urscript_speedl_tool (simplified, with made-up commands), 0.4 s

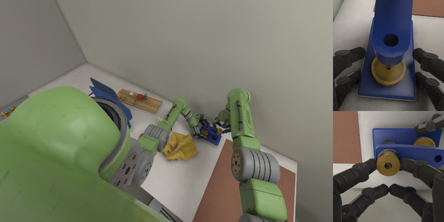R 321 676 408, 0 100 -1, -86 0 51, 25, tips 19 -20 146, 18 21 147, -18 8 142, -18 -7 142. L 249 763 431, 69 62 -37, -47 0 -88, 59, tips 18 38 147, 18 -37 146, -18 -44 147, -18 43 147. Base. Head 39 51. Camera 1651, 0 78 62, 100 0 0

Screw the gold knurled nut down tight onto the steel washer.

right: speedl(in_tool([0.015, -0.033, 0.001, 0.00, 0.00, 2.04]), a=5)
right: rq_move(234)
right: set_thumb([0.000, 0.000, 0.000])
right: set_index([0.000, 0.000, 0.000])
right: set_middle([0.000, 0.000, 0.000])
right: set_ring([0.000, 0.000, 0.000])
left: speedl(in_tool([0.000, 0.000, 0.000, 0.00, 0.00, 0.00]), a=5)
left: rq_move(135)
left: set_thumb([0.000, 0.000, 0.000])
left: set_index([0.000, 0.000, 0.000])
left: set_middle([0.000, 0.000, 0.000])
left: set_ring([0.000, 0.000, 0.000])
set_base([0.000, 0.000, 0.000])
set_head([0.00, 0.00])
